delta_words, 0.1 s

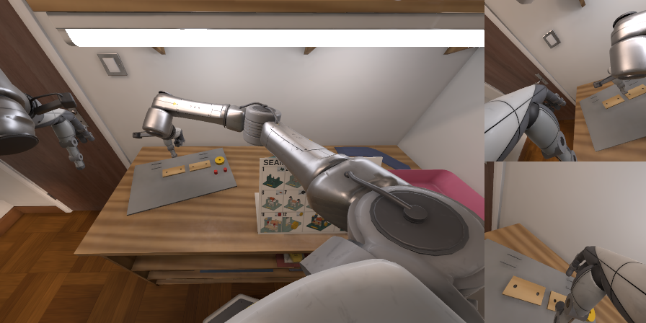R -297 500 577, 1 100 -1, -9 1 100, 34, tips 14 16 125, 16 86 127, 7 47 80, -11 44 71. L -421 293 342, 0 100 0, 50 0 -86, 104, tips 9 10 133, 25 -112 135, 6 -113 135, -11 -113 131. Base. Head -30 44. Camera 654, 0 70 71, 100 0 0

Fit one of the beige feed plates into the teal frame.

R left 54 down 15 near 7 ccw 7 open 1t500500500i500500500m500500500r500501500 L right 0 B500500500
